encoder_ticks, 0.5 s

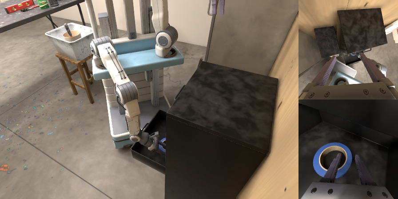R joints -13 101 81 125 51 -2, 678 68 383, 26 72 -64, 94 -35 0, 45. L joints 48 -17 96 18 88 172, 516 336 1118, 37 -4 -93, 57 -78 26, 80. Torso joints 528. Camera 1258 -153 1390, -72 15 -68, 25 97 -5
1897,3193,2971,3465,2627,2028,45,2592,1852,3142,2249,3045,4005,80,528

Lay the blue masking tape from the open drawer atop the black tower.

1889,3206,2948,3469,2621,2038,5,2593,1852,3142,2250,3045,4005,80,528
